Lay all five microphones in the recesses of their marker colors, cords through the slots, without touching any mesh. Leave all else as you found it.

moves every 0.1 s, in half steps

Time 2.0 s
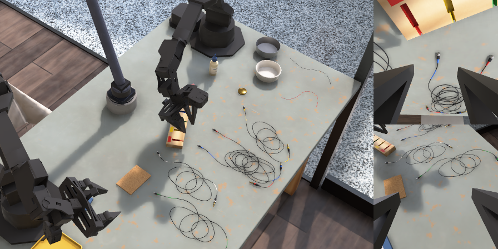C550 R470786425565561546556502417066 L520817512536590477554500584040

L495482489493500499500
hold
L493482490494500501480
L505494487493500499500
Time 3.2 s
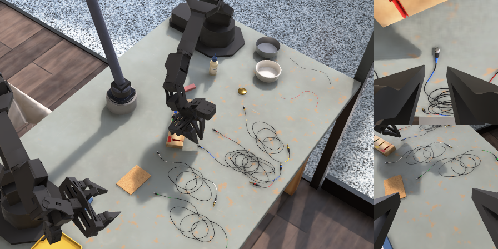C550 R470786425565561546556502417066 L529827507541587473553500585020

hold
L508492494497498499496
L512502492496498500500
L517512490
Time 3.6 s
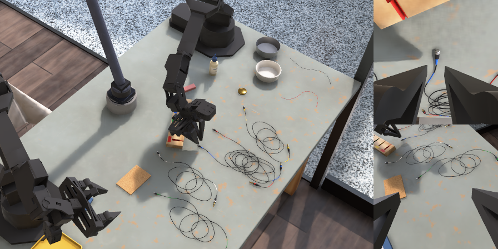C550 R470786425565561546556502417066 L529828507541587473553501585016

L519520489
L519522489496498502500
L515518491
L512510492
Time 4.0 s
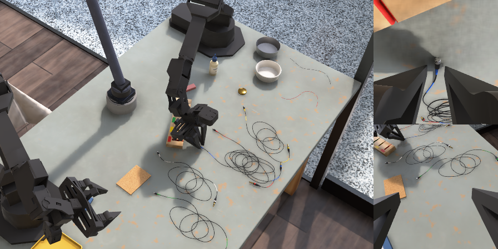C550 R470786425565561546556502417066 L531833506541587473553502585016

hold
L509500496
hold
hold
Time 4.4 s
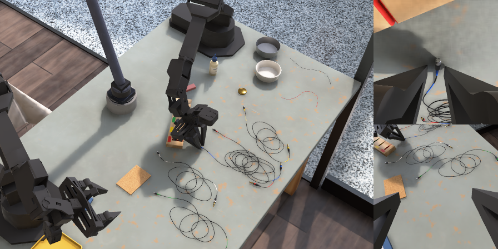C550 R470786425565561546556502417066 L531833506541587473553502585015

L509496496497498499497
L509492496
L510492498497498499497
hold
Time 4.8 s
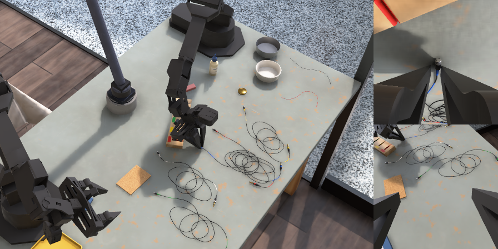C550 R470786425565561546556502417066 L530833505541587472553502585009

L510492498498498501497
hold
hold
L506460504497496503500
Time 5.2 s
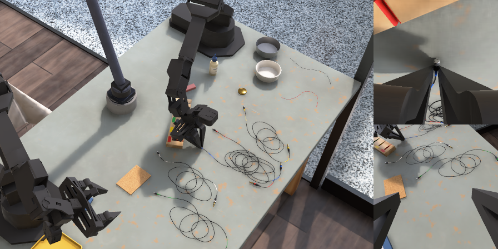C550 R470786425565561546556502417066 L530833505541587472553502584004

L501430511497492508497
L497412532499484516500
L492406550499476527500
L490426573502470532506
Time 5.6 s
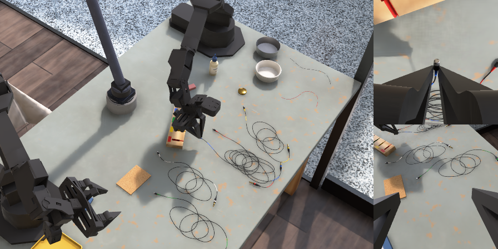C550 R470786425565561546556502417066 L529825512536591478546504589005

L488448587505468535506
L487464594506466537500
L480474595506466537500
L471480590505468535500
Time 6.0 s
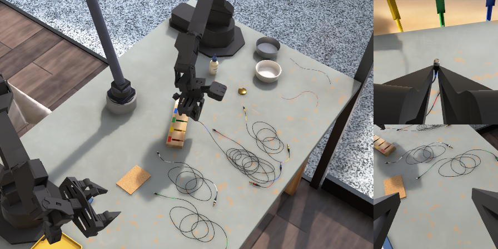C550 R470786425565561546556502417066 L526823527521597489528505596004

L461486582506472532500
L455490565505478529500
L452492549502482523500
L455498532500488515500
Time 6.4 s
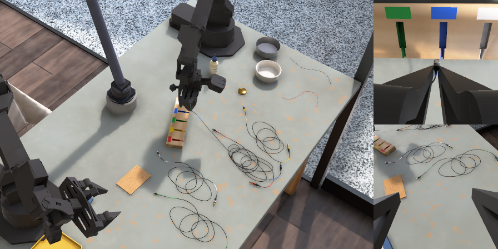C550 R470786425565561546556502417066 L521825538508600496515502599004

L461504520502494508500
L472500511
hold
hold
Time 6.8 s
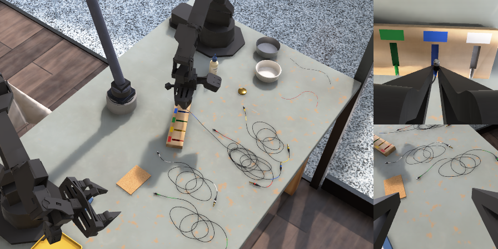C550 R470786425565561546556502417066 L517826540506600498513502599004

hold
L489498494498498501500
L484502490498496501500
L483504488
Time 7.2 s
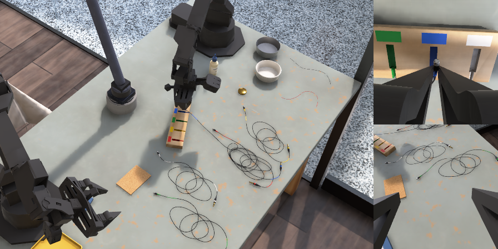C550 R470786425565561546556502417066 L517827540507600499512500599004

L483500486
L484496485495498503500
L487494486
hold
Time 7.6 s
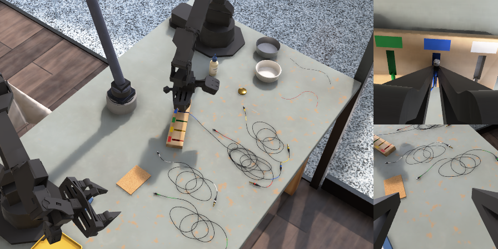C550 R470786425565561546556502417066 L516829540507600499511500599004

hold
hold
L489488490495500503510
L489488490495500503509
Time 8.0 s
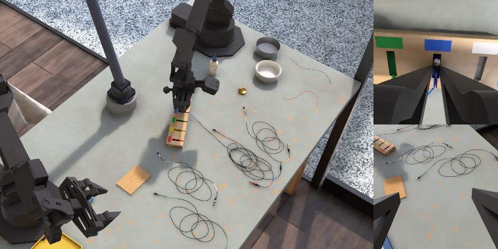C550 R470786425565561546556502417066 L516829540507600499511501599012

hold
hold
hold
hold
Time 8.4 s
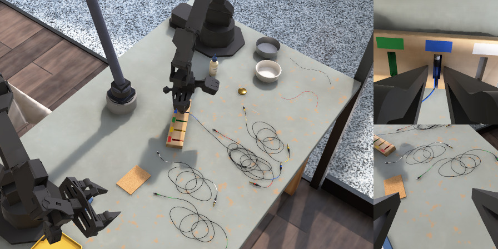C550 R470786425565561546556502417066 L516829539506600499511501599013

hold
hold
hold
hold
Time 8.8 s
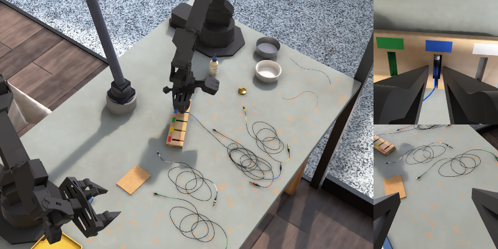C550 R470786425565561546556502417066 L516829539506600499511501599013

hold
hold
hold
L493484490
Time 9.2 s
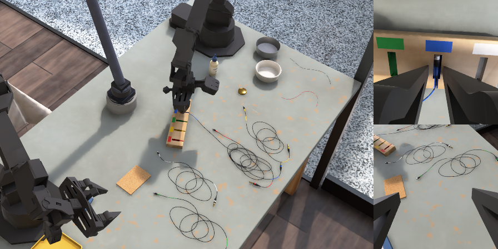C550 R470786425565561546556502417066 L516829539506600499511501599013

L500460485494502501500
L510438478490504498500
L529436467489512490500
L545444455486520480507
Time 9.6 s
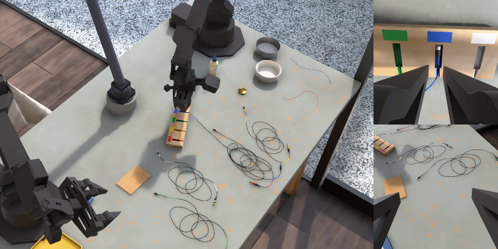C550 R470786425565561546556502417066 L518826538510599498515500599013

L561460447484526474500
L567470445482530471500
L570484447484530470500
L570496452486530469500
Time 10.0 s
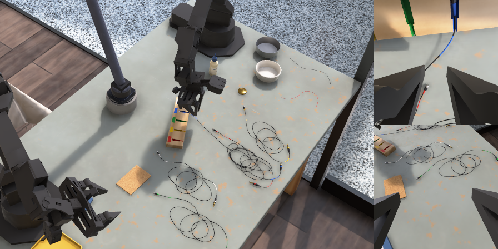C550 R470786425565561546556502417066 L528823532525596489531503595020

L569504455488530470500
L566508461489528472500
L557510467491524476500
L547510474493520479500
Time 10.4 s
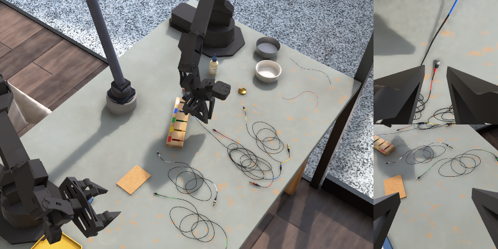C550 R470786425565561546556502417066 L537826526536591480545502589020

L536508479495516485500
L528506485
L519502489497506495500
hold
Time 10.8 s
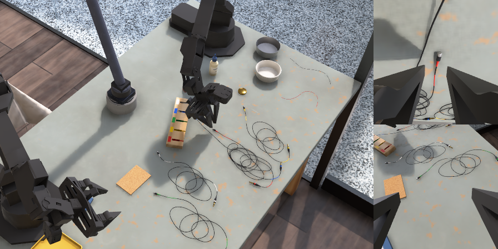C550 R470786425565561546556502417066 L540827524539589476550501587020

hold
hold
L511502495497506499496
L516512492497510499500
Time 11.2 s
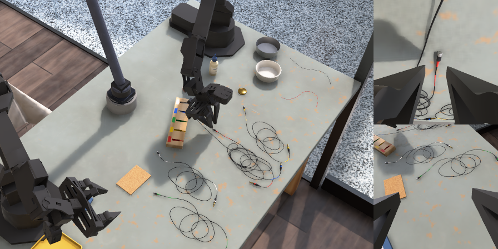C550 R470786425565561546556502417066 L541828524539589475551501586016

L521518493497514499500
L521520493499514498500
L516516492497508499500
L511512495
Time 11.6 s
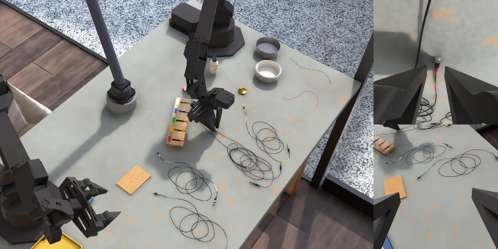C550 R470786425565561546556502417066 L543832523538588473557501582016

L507506497
hold
hold
L507496497498498501497
hold
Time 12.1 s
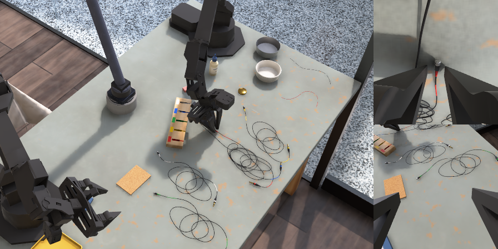C550 R470786425565561546556502417066 L543833523538588472557501582015

L507496497498498501497
L508496498500498500497
hold
L508496498500498500497
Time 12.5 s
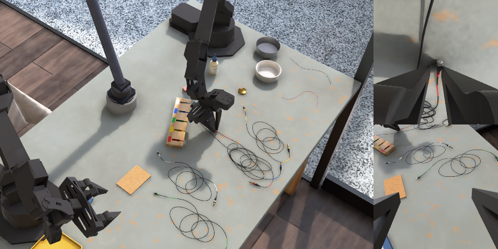C550 R470786425565561546556502417066 L543833522537588472557502582010

hold
L509496500500498500497
hold
L505490497
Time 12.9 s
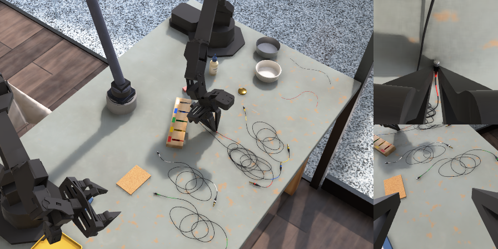C550 R470786425565561546556502417066 L542833522537588472557502582004

L495462489496498502500
L480432481494494507500
L462422467496486515506
L443424454498478523500
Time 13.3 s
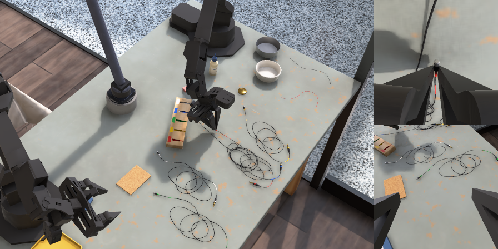C550 R470786425565561546556502417066 L542830522537590475554501584004

L425438449503470530500
L416460448506466532500
L412474448509466533500
L413482450506466532500
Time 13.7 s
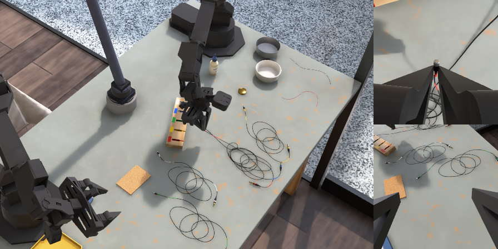C550 R470786425565561546556502417066 L531824515526595485537504593004

L414486456506466532500
L415490464507468530500
L421490473506472526500
L428490478503478521500
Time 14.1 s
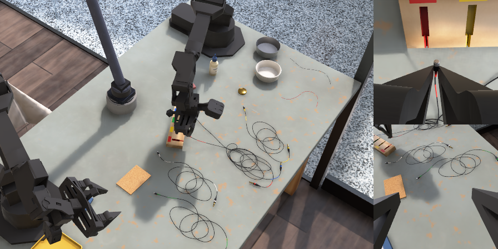C550 R470786425565561546556502417066 L519825511513599495518503598004

L440490486
L451488490497494508500
L465486492
hold
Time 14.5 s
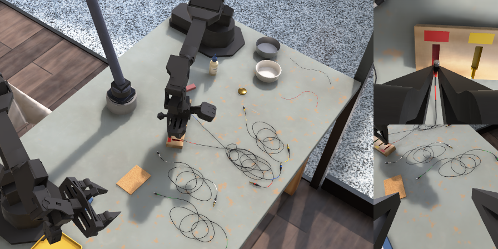C550 R470786425565561546556502417066 L512826510508600498512501599004

hold
hold
L490490493496500502500
L490500498499498503500
L491504500
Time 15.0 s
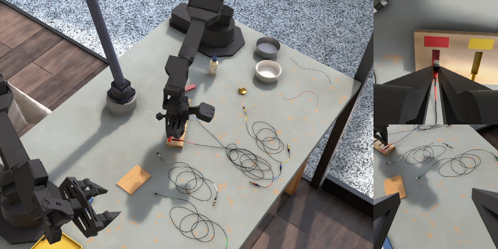C550 R470786425565561546556502417066 L512827510508600499512500599004

L490502498
L492498497
hold
hold
